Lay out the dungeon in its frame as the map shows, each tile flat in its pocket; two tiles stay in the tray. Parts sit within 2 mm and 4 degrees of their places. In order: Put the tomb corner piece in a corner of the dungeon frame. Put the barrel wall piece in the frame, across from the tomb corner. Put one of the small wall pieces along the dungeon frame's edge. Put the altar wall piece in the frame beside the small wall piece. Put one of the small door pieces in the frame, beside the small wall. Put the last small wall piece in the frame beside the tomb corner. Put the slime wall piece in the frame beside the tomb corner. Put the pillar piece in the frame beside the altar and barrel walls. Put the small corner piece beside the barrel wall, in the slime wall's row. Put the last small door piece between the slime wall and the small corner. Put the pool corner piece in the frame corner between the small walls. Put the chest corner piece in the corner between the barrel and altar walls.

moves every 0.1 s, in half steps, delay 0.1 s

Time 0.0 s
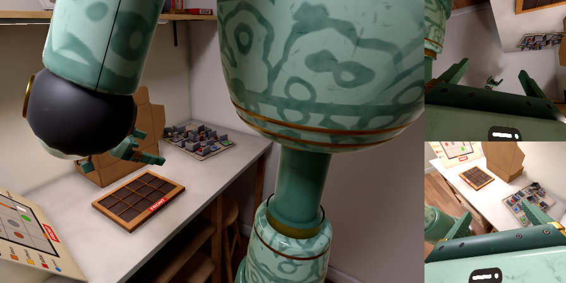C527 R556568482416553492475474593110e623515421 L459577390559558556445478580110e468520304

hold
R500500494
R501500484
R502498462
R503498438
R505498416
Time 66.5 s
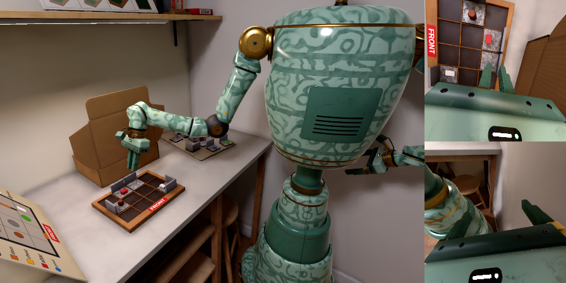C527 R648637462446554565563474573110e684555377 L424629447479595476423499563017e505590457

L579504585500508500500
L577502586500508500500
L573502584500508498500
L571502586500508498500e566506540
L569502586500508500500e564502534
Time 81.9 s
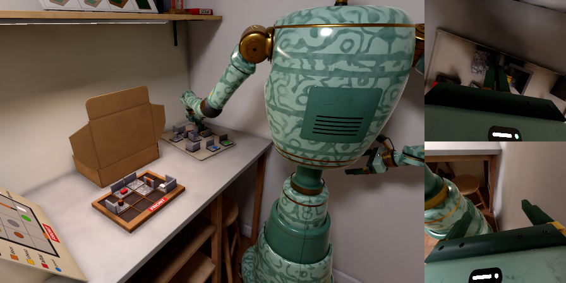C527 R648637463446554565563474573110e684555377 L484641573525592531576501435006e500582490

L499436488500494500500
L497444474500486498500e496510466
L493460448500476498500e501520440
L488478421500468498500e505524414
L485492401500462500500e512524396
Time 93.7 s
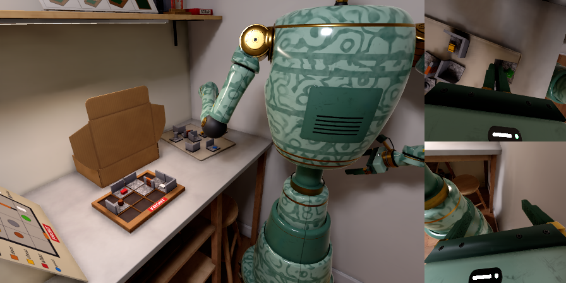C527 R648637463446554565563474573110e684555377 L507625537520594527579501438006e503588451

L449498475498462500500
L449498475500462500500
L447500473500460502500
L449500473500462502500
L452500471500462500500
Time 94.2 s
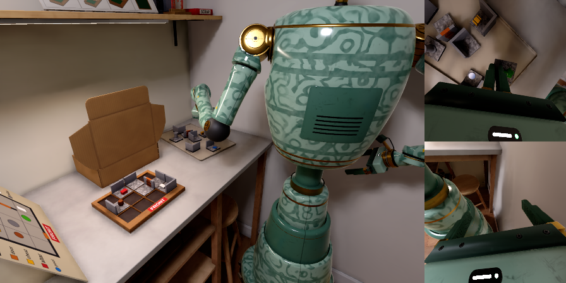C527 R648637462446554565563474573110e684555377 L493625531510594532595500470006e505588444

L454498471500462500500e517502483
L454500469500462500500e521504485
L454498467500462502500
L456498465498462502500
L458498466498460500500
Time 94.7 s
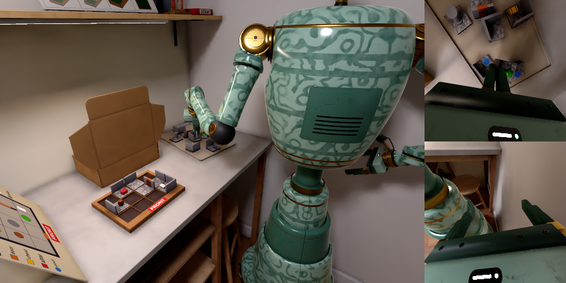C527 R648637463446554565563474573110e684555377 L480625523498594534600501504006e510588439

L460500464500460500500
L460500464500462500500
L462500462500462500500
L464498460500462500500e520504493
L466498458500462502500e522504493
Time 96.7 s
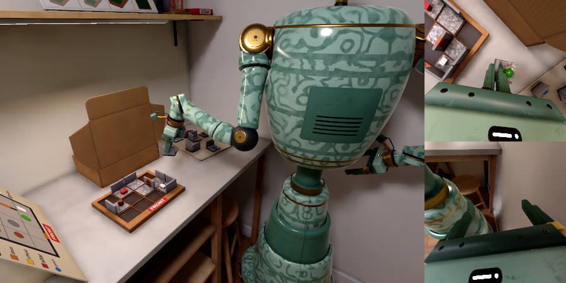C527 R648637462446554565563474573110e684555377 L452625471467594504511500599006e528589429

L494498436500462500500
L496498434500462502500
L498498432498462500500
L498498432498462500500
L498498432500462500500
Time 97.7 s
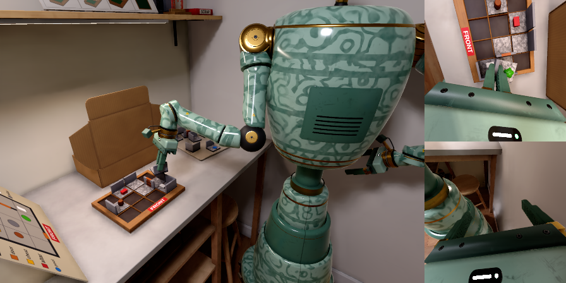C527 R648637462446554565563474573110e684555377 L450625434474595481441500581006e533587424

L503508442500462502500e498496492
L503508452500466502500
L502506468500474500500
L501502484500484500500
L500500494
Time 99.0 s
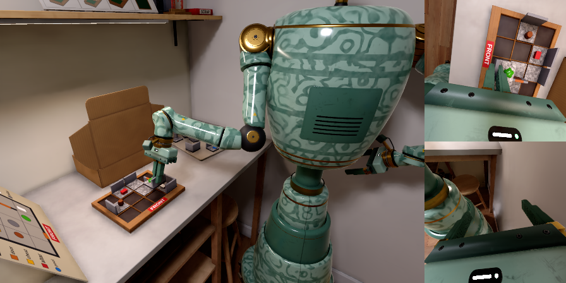C527 R648637462446554565563474573110e684555377 L451627421480594474419499559006e532586424

L500520494
L500530496498498502500e505492486
L502536498e505484476
L500534498
L500534500
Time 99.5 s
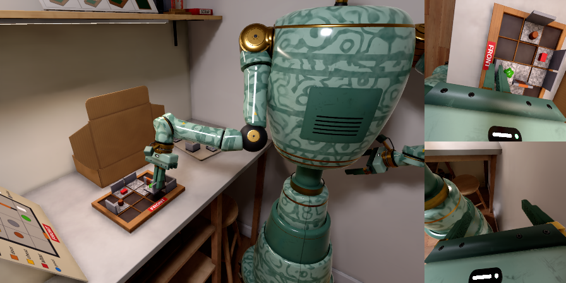C527 R648637463446554565563474573110e684555377 L451633420480594472419500558006e533585421

L500534500
L500528500
L500520500
L500512500
L500508500
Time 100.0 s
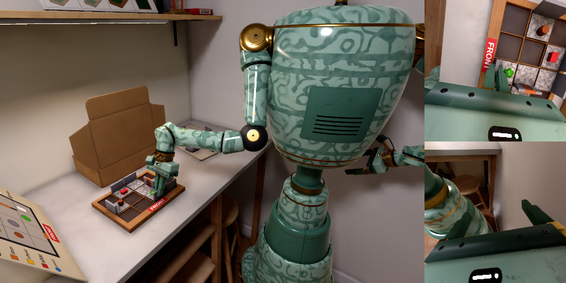C527 R648637463446554565563474573110e684555377 L451640420480594472419500559006e533585421

hold
L500506500
hold
hold
L500506500500500500511
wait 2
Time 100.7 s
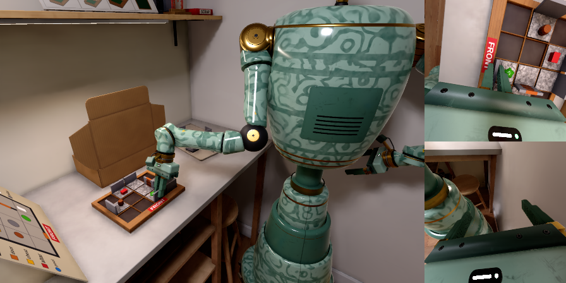C527 R648637462446554565563474573110e684555377 L451642420480594473419500559017e533585421

hold
hold
hold
hold
L500490500
L500480500
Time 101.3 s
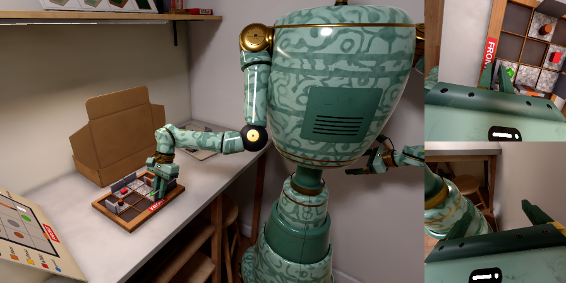C527 R648637462446554565563474573110e684555377 L451641420480594473419500559017e533585421

L500464500
L500452502500502500500
L503454516500506500500e497490482
L508464537500510498500e497486478
L512478565502516498500e500496494
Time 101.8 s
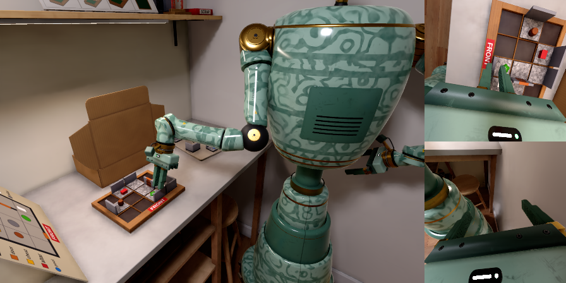C527 R648637462446554565563474573110e684555377 L452632422479594473421499561017e533584419

L515490585502520498500e498500502
L519500599502520498500e492504506
L518500605502520500500e489512517
L518500607502522500500e490522534
L516500607500522500520e488524543
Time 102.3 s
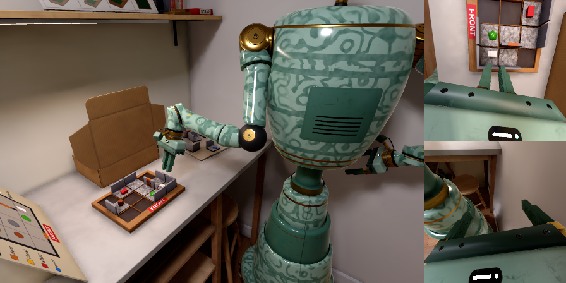C527 R648637462446554565563474573110e684556377 L456630446475594479433499574017e532584420

L512500607500520500500
L510500609502520500500
L508500609502522500500
L504500610500522500500e473520559
L500500612500520500500e466516562
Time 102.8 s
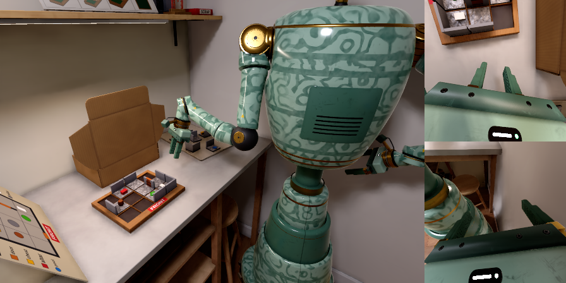C527 R648637462446554565563474573110e684555377 L459629474471594484448499586037e528591433

L498498612500520502500e466514564
L496498614500522502500e464510568
L494498612500522502500e462506568
L490498614500520502500e458500570
L486500615500520502500
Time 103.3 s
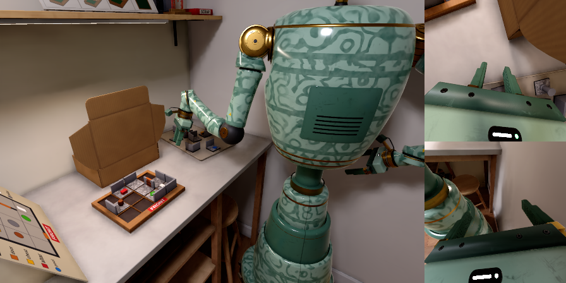C527 R648637462446554565563474573110e684555377 L457629507467594489467499594037e517594455

L484500613500522502500
L482502615502522502500
L482504613502520504500e450476569
L480506611500520504500e450470569
L481508597500520504500
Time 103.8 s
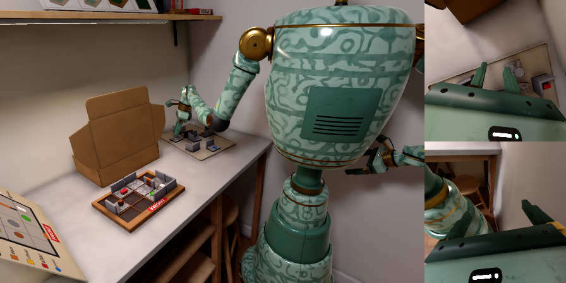C527 R648637462446554565563474573110e684555377 L453630534463593494483500599037e507591471

L486508577500520502500
L491506552500516502500
L494504528502510500500
L497502510502504500500
L500500504
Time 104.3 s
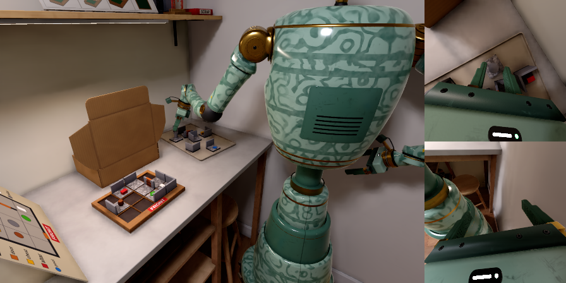C527 R648637463446554565563474573110e684555377 L450631549461592498496500600037e500585483

hold
L502500500
hold
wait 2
L496506498
L494514496
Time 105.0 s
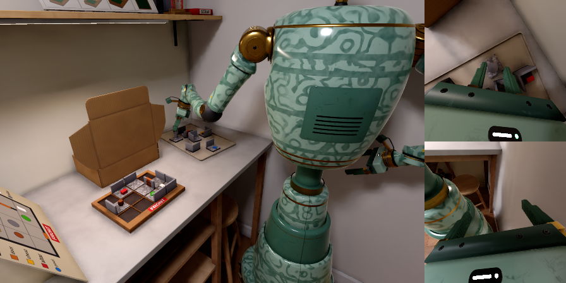C527 R648637463446554565563474573110e684555377 L450632549461592499496500600037e500585483

L494524494502500502500
L496532494
L498534496
L498528500
L500518500
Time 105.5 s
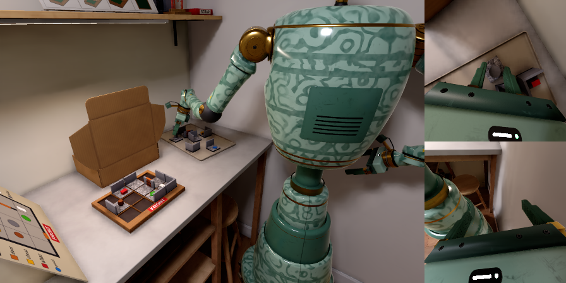C527 R648637462446554565563474573110e684555377 L449638548460592499496499600037e499585482

L502510500
L502504500
L500502500500498500500
L500500500
hold
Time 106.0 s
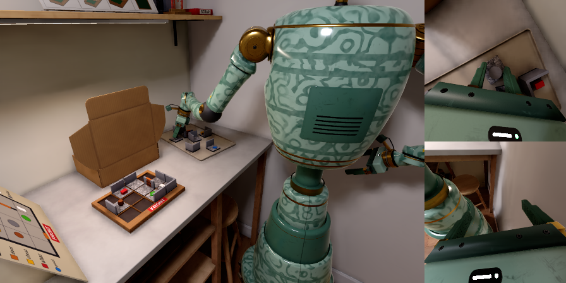C527 R648637462446554565563474573110e684555377 L449641548460592499495499600037e499585482

hold
L500498500500500500463
hold
L500500500
hold
hold
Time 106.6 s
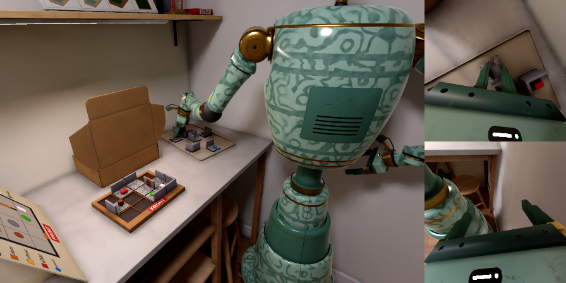C527 R648637463446554565563474573110e684555377 L449641548460592499495499600024e500585483

hold
L500490500
L500478500
L500460500e494498496
L500444498
L503438490
L509444480
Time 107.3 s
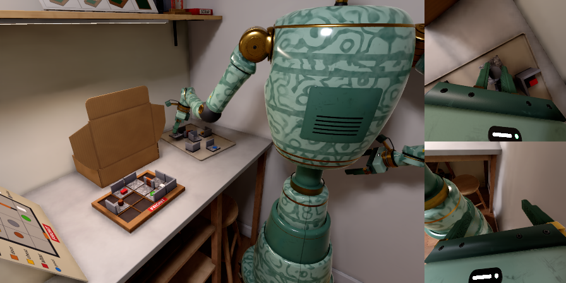C527 R648637463446554565563474573110e684555377 L449633548460592499495499600024e499585482

L523458455
L532474430498498500500
L539488408
L544496398498496500500e545526412
L544500392
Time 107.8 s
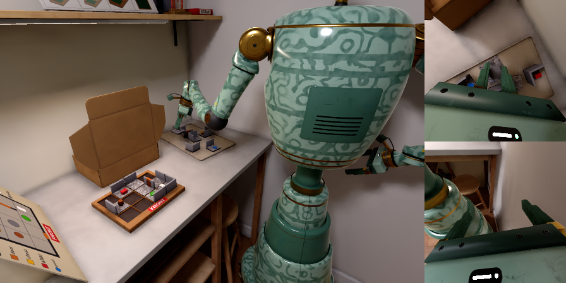C527 R648637463446554565563474573110e684555377 L455624535460592499495499600024e507590471

L540502392498496498500
L536502392
L530500392e540494398
L522500395500496500500e530482397
L516500395e530474399
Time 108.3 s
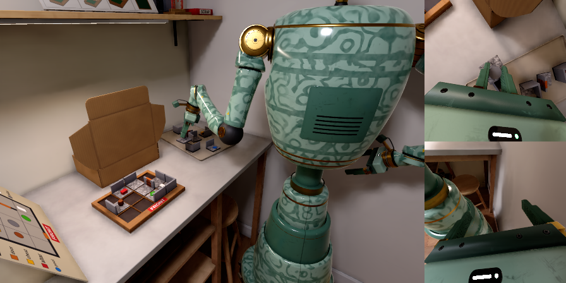C527 R648637463446554565563474573110e684555377 L465623507461592498493499600024e518593445

L508500398e527466403
L500500400498498500500e523458409
L491500401498496500500e519452413
L483500403
L473500406
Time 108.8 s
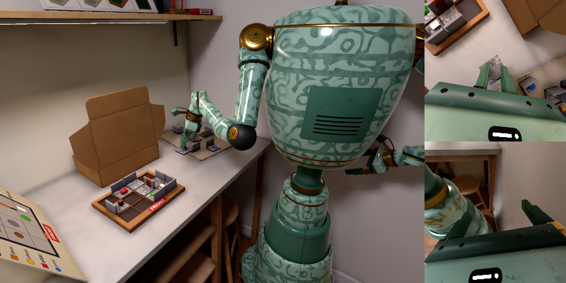C527 R648637462446554565563474573110e684555377 L467623480461592497490499600024e525583420

L465498406500498500500
L457498407500496500500
L451500411
L443500413498498500500e500468472
L435498412e499482486
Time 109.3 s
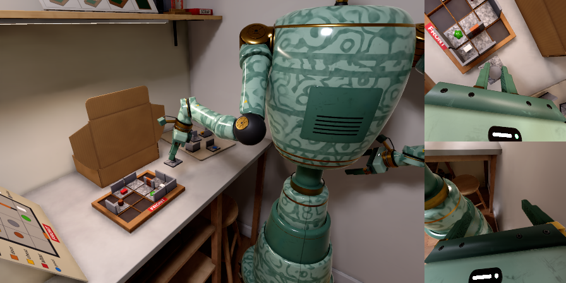C527 R648637462446554565563474573110e684555377 L457623456461592496488499599024e527570404

L429500414500498500500e496496498
L427502416500496500500e486502503
L424504418e474500505
L424506422e467506512
L432508432498498502500e465506514
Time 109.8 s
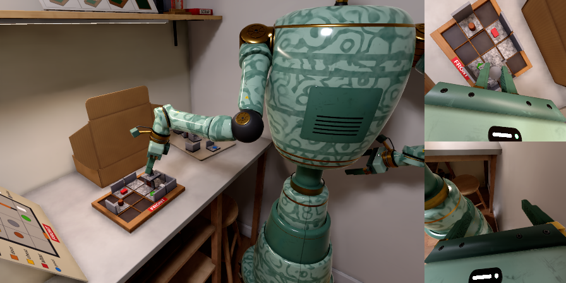C527 R648637462446554565563474573110e684555377 L438624433462592495486499599024e524567403

L445508447e465502510
L462506466
L479502483500498500500
L492500494
hold
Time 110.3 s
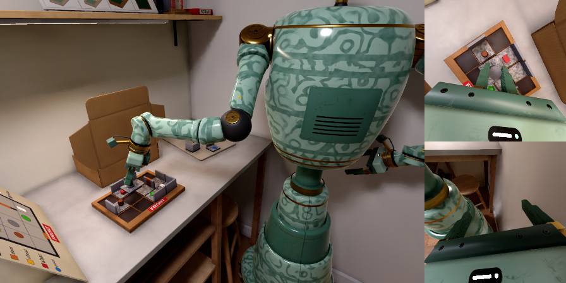C527 R648637462446554565563474573110e685555377 L425626421461592494485500599024e516567405

hold
hold
hold
L500504502
L500512504500500502500
L500524504
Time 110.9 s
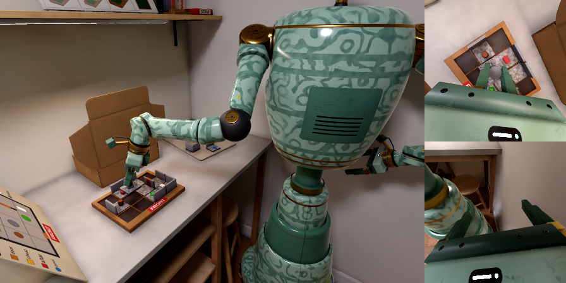C527 R648637462446554565563474573110e684555377 L425626421461592494484500599024e516567405

L500536502
L500540502
L500540500
L500534500
L500526500
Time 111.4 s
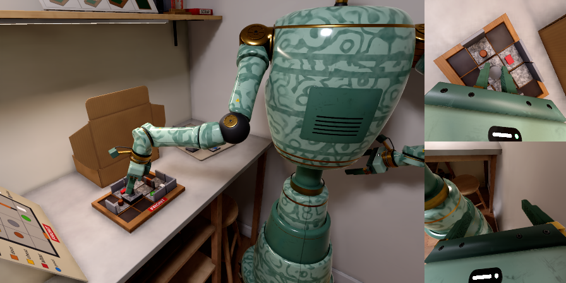C527 R648637462446554565563474573110e684555377 L425636421461592494484499599024e516571408

L500518502
L500510502
L500504500
L500504500500500500500
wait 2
L500504500500500500512
hold
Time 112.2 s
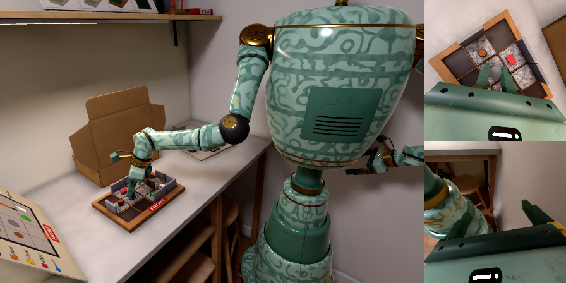C527 R648637462446554565563474573110e684556377 L425639421460592494484499599024e516572410

hold
hold
hold
hold
L500490500
L500480500
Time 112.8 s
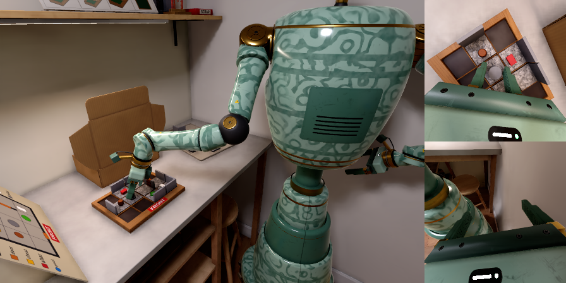C527 R648637462446554565563474573110e684555377 L425639421460592494484499599036e516572410

L502464500
L504454504
L507454518500506498500
L512464537500514496500
L523480563498522496500e504502500
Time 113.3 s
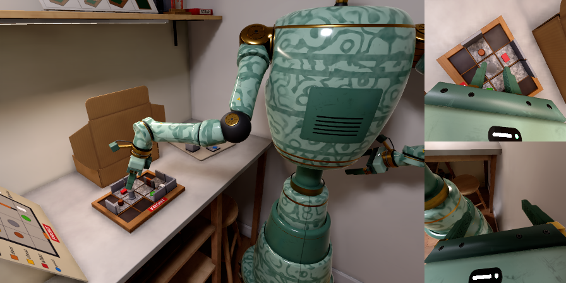C527 R648637462446554565563474573110e684555377 L426630424461592495487500599036e517569407

L531492586498524494500e503510510
L536502600498526494500
L538504604498526496500
L540504604500526496500
L540502606500528494480
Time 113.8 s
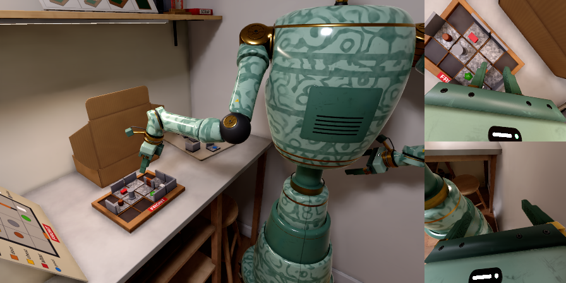C527 R648637462446554565563474573110e684555377 L435628447464593502510502600036e517571409

L538502606500528496500
L538502606500528496500
L540504604500526496500e484524535
L540504604500526496500e482526541
L540502606502526498500
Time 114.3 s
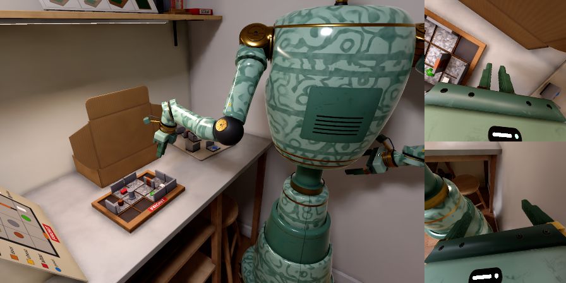C527 R648637462446554565563474573110e684555377 L445629475469594510534501594016e513576416

L538502606502528498500
L538502604502528498500
L540502604502528500500
L540502604502526500500
L540502606502526500500
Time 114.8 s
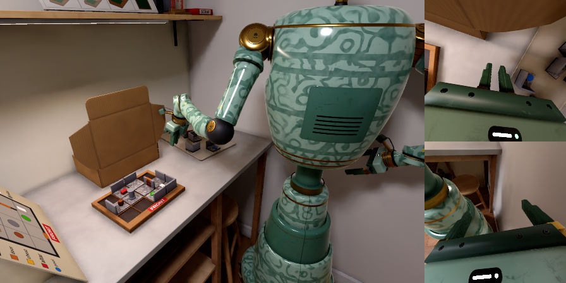C527 R648637462446554565563474573110e684555377 L457630506473594519558500581016e506583432

L538502604502526500500
L538504604502528500500
L538508602502528500500
L539510598504526502500
L533510586504526502500
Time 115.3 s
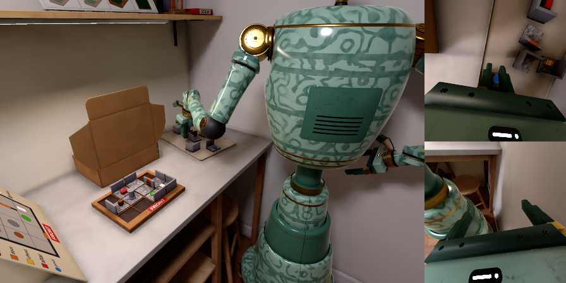C527 R648637462446554565563474573110e684555377 L466632531478594525575500566016e501586446

L528508570504524502500
L517506547504518502500
L511504525502510500500
hold
L502500502500502500500
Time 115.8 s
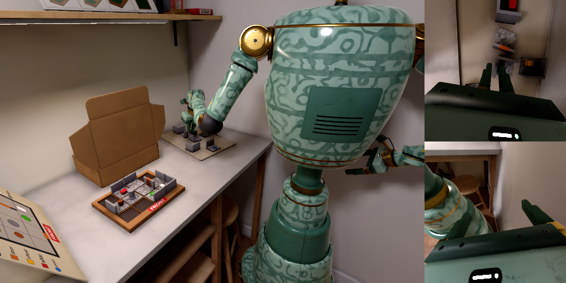C527 R648637463446554565563474573110e684555377 L472633545480593531584500554016e499587457

hold
hold
hold
L500504502502500500500
L500512506
L500524506502500502500
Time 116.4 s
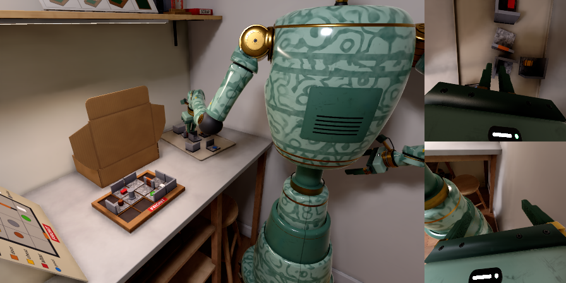C527 R648637462446554565563474573110e684555377 L472635545480593532585500553016e499587457

L500532506
L502532502
L500528500
L500518498
L500510500
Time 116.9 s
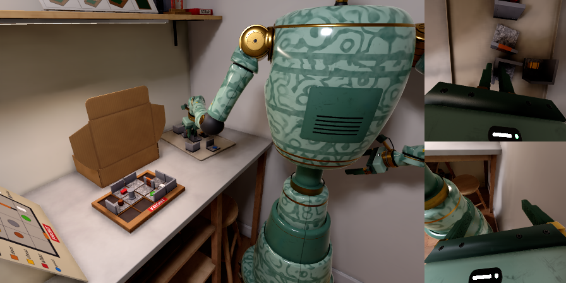C527 R648637463446554565563474573110e684555377 L471642546480593532584500554016e500588458

L500504500
hold
hold
L500500500500500500484
hold
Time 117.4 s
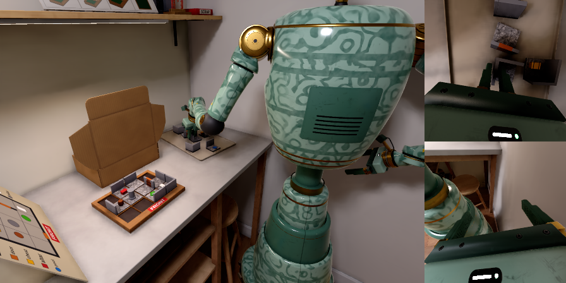C527 R648637463446554565563474573110e684555377 L471643546480592532585500553014e501588458

hold
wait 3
L500490500
L500476500
L500456500
L500440498500498500500
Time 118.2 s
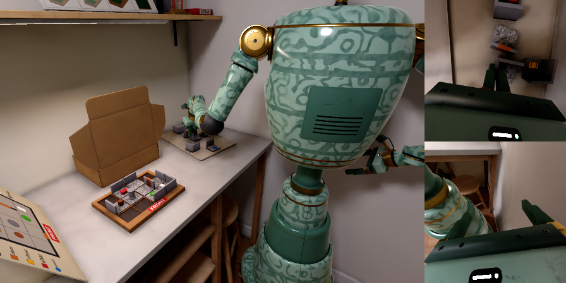C527 R648637463446554565563474573110e684555377 L472638546480592532585500553006e500587458

L497436490500492500500
L491442475500486500500
L485462449500476500500
L478478425500466500500
L475492408500462500500
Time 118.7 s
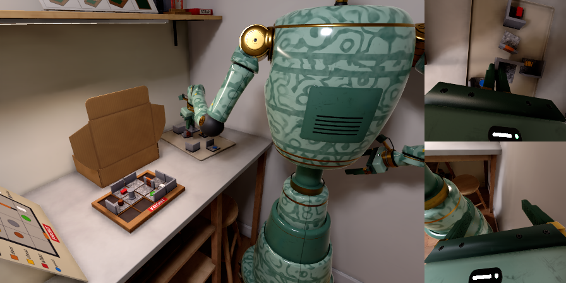C527 R648637463446554565563474573110e684555377 L469626536474592529574500567006e502587451

L474498400500460500500
L472500394498460500500
L472500392498460500500
L472500394498460500500
L472500392500460500500
